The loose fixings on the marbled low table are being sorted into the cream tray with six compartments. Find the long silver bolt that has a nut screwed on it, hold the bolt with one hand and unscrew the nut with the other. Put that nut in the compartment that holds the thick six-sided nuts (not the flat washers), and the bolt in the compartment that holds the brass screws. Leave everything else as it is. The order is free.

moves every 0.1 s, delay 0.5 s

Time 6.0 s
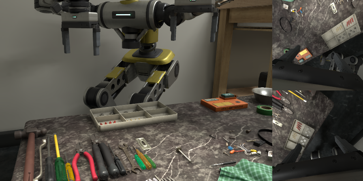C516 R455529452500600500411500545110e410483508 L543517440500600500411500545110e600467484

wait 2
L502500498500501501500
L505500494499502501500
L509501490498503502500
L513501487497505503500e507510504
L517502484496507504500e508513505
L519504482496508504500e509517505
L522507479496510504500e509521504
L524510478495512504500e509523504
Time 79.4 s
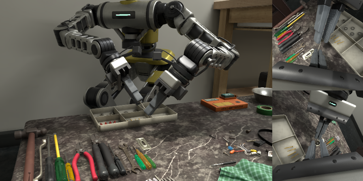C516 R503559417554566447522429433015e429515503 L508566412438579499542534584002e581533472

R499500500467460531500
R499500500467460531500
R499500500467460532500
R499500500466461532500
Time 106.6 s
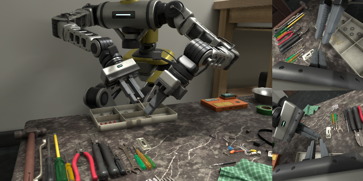C516 R502559418554566447419523447015e427508501 L507566412438579499542534584002e581533472

R500500500533540468500
R500500500533540468500
R500501500533540468500
R501500500533540468500
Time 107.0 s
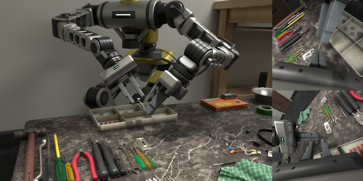C516 R501558418554566447423564501023e427509502 L508566412438579499542534584002e581533472

R501500500533539468500
R500500500533539469500e500499500
R500500500533540469500
R501500500533540468500
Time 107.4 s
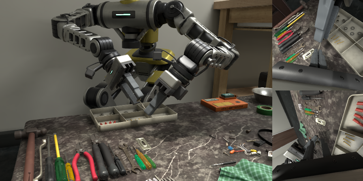C516 R502558418554566447479571567023e427509502 L508566412438579499542534584002e581533472

R501501500533540468500
R499501499533540468500
R500499500533540468500
R500500500534540469500
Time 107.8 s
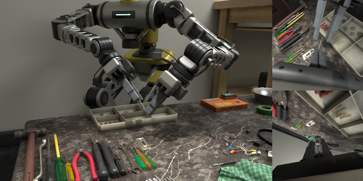C516 R501559418554566447550526583023e427509502 L508566412438579499542534584002e581533472

R500500500533540469500
R500501500533540468500
R500501500533540468500
R500500499533540468500
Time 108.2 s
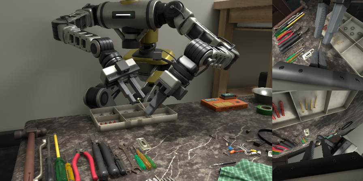C516 R502559418554565447584461537023e427511502 L508566412438579499542534584002e581533472

R501500500533539469500
R500500500533539469500e501502500
R500500500533540468500
R500500499533540468500
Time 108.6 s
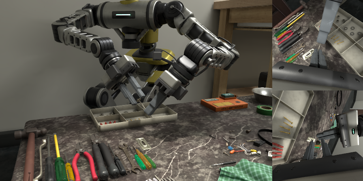C516 R502559418554565447555425463023e427513503 L508566412438579499542534584002e581533472

R500501500531537470500
R500500500520524482500
R500500500508509493500
hold
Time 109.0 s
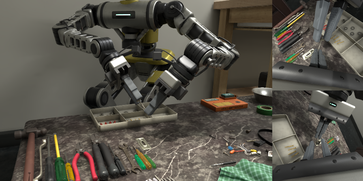C516 R502559418554566447485445417023e428515503 L508566412438579499542534584002e581533472

hold
R500500500486483513477
R500500500472467526500
R500499500467461531500
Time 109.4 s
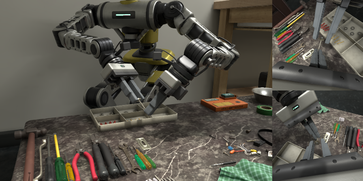C516 R502559417553566447437489423023e428517503 L508566412438579499542534584002e581533472

R500499500467461532500
R500499501467460532500
R500500501467460532500
R500500501467460532500
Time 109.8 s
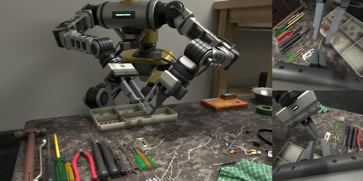C516 R502559418554566447453471416013e428516503 L508566412438579499542534584002e581533472

R500500501467460532500
R500500501467460531500
R499500501467459531500
R499500501467460532500
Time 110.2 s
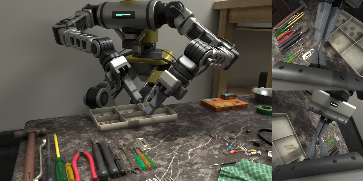C516 R502559418554566447525428435013e428513502 L508566412438579499542534584002e581533472

R499500501467460532500
R499500501467460532500
R498500501467460532500
R498500501467460532500
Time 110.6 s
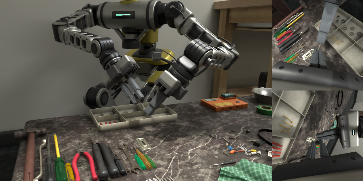C516 R502559417554565447578438503013e427512502 L507566412439579499542534584002e581533472

R498500500467460532500
R498500500467460532500
R498500500467461532500
R498500500467461532500
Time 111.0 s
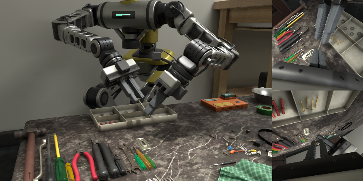C516 R502559418554565447573495568013e427510502 L507566412438579499542534584002e581533472

R498500500467460532500
R498500500467460532500
R498499500467461532500
R498499500467461532500
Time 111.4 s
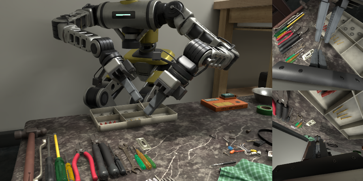C516 R502559418554565447513556582013e427509502 L507566412438579499542534584002e581533472

R498499500467460532500
R498499500467460532500
R498499500469463530500
R498499500480476519500
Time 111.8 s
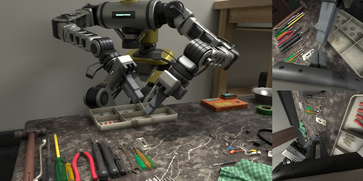C516 R502559418554565447443575534013e427509502 L507566412438579499542534584002e581533472

hold
hold
hold
R499499500514517487510
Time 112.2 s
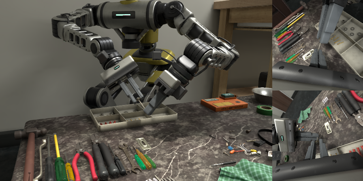C516 R502559418554566447416538462013e427508501 L507566412438578499542534584002e581533472

R499499500527533474500
R499499500533540468500
R500500500533540468500
R500500500533540468500
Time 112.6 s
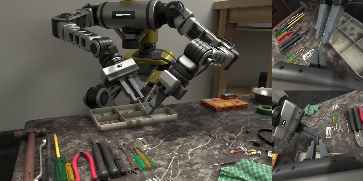C516 R502559418554566447419523446013e427508502 L507566412438578499542534584002e581533472

R501500500533540468500e500497500
R501500500534540468500
R501500500533539468500
R500500500533540468500
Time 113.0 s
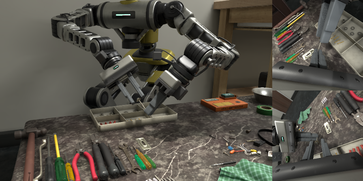C516 R501558418554566447423563500023e427509502 L508566412438579499542534584002e581533472

R500500500533540469500
R500500500533540469500
R500501500533540468500
R500500500533540468500
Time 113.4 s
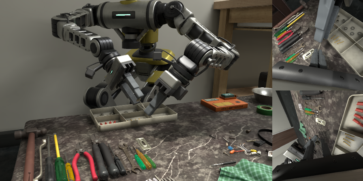C516 R502558418554566447478572566023e427508502 L508566412438579499542534584002e581533472

R500500500533540468500
R500500499533540468500
R500500499533540468500
R501500500533540468500
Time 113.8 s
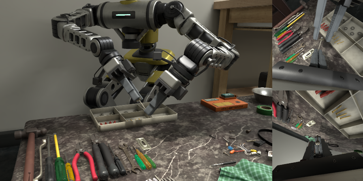C516 R502558418553566447550526583023e427509502 L508566412438579499542534584002e581533472

R501501500533539469500
R500501500533539469500
R500500500533540468500
R500500500533540468500
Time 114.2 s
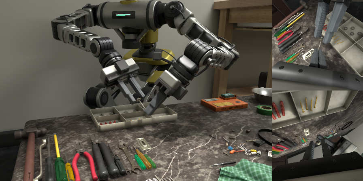C516 R502558418554565447584461537023e427511502 L508566412438579499542534584002e581533472

R500500500534540468500
R500500500534540468500e501501500
R500500499533540469500
R500500499533540469500
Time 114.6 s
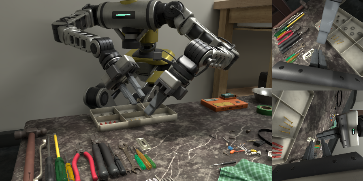C516 R502559418554566447556425464023e427513502 L508566412438579499542534584002e581533472

R501501500531537470500
R500500500520524481500
hold
hold
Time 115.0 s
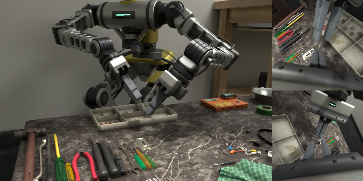C516 R502559418554566447485446417023e428514503 L508566412438579499542534584002e581533472

hold
R500500500486483513477
R500500500473467526500
R500500500467461531500
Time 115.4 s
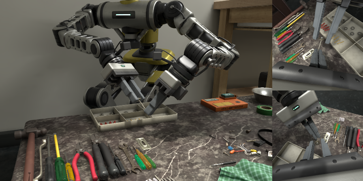C516 R502559417554566447438489423023e428516503 L508566412438579499542534584002e581533472

R499500500467461531500
R499500500467460532500
R499500500467460532500
R500500500467460531500
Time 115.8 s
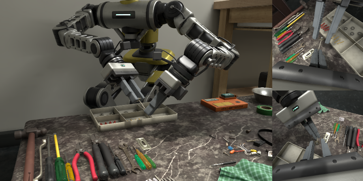C516 R502559418554566447453471416015e428515503 L508566412438579499542534584002e581533472

R499500500467460531500
R499499500467461532500
R499499500466461532500
R499499500466460532500
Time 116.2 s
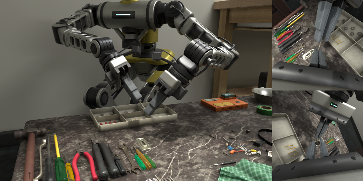C516 R502559418554566447525428436015e428513502 L507566412438579499542534584002e581533472

R499500501467460532500
R499500501467460532500
R499500500467460532500
R499499500467460532500
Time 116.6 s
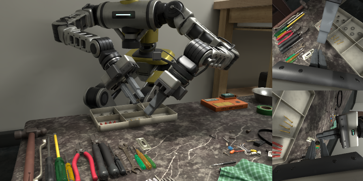C516 R502559418554566447578438502015e427511502 L507566412438579499542534584002e581533472

R499499500467460532500
R499499500467460531500
R499500501467461531500
R499500501467461532500
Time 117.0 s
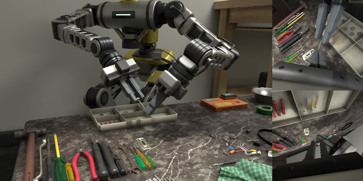C516 R502559418554565447573495568015e427510502 L507566412438579499542534584002e581533472

R499499501467460532500
R499499500468460532500
R499499500467460532500
R499499500467460532500
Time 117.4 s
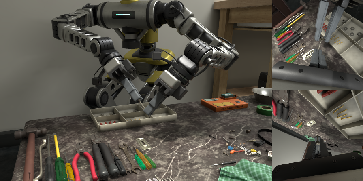C516 R502558418554565447513556582015e427509502 L507566412438579499542534584002e581533472

R498499501467461532500
R499499501467461532500
R499499500469463529500
R499499500481476519500
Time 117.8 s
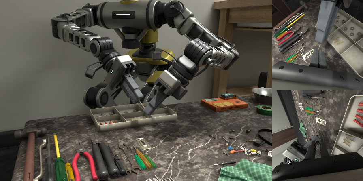C516 R502558418554566447443575535015e427508502 L507566412438579499542534584002e581533472

R499499500493491507500
hold
hold
R499499501514517487510
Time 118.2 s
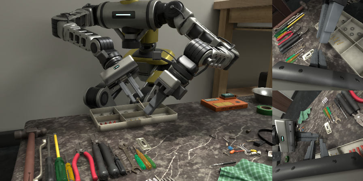C516 R502558418554566447416538462015e427508502 L507566412438579499542534584002e581533472

R499499501527533474508
R500500501533540469500
R500500500533540468500
R501500500533540468500
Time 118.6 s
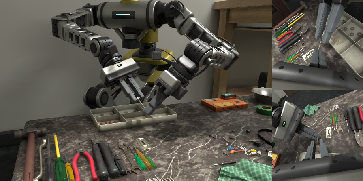C516 R502558418554566447419524446015e427508501 L507566412438579499542534584002e581533472

R500500500533540468500
R501500500533539468500e500498500
R500501500533540468500
R500500500533540468500
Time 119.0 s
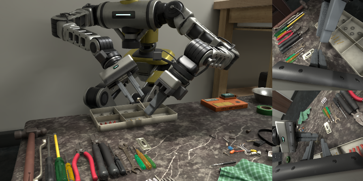C516 R501558418553566447423563501023e427508502 L508566412438579499542534584002e581533472

R501500500533540468500
R500501500533540469500
R500500500533539469500
R500500500533539468500
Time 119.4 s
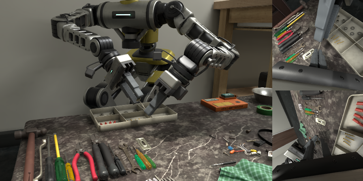C516 R501558418554566447478572566023e427508502 L508566412438579499542534584002e581533472

R500500499533540468500
R501501500533540468500
R501500500533540468500
R500500500533540469500
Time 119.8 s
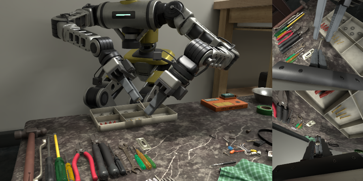C516 R502558418553566447550526583023e427509502 L508566412438579499542534584002e581533472

R500500500533540469500
R500501500534540468500
R500501500533540468500
R500500500533540468500
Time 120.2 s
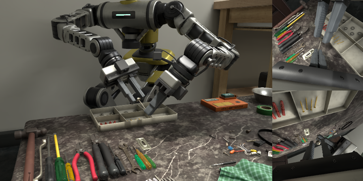C516 R502559418554565447584461537023e427510502 L508566412438579499542534584002e581533472

R500500500533540468500
R500500499533540469500
R501501500533539469500
R501500500533539468500
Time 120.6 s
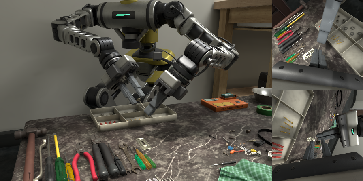C516 R502559418554566447555425463023e427512502 L508566412438579499542534584002e581533472

R500501500531537470500
R500500500520524481500
hold
R500500500
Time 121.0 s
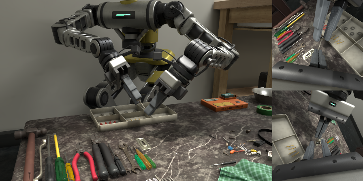C516 R502559418553566447485445418023e428515503 L508566412438579499542534584002e581533472

R500500500500500500500
hold
R500500500
R499500500498497503477
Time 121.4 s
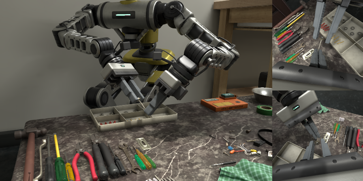C516 R502559418554565447438489423023e428517503 L508566412438579499542534584002e581533472

R499500500486484513500
R500500500474469525500
R500500500468462530500
R500499500467460531500
R500500500467460532500
